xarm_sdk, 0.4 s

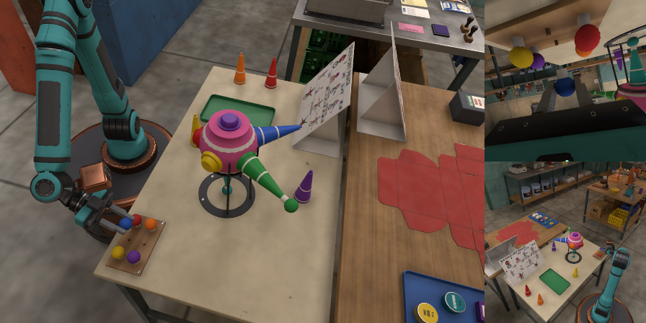R 52 -622 104, 73 -58 -37, 62 78 1, 34. Base. Camera 179 -1126 928, 25 59 -77, 94 -33 6
arm.set_servo_cartesian([51.8, -621.6, 103.8, 179.1, 68.5, 140.8])
arm.set_gripper_position(263)
base.move(0.0, 0.0, 0.0)

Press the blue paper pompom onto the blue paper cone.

arm.set_servo_cartesian([62.4, -621.5, 121.2, 178.0, 66.9, 141.3])
arm.set_gripper_position(3)
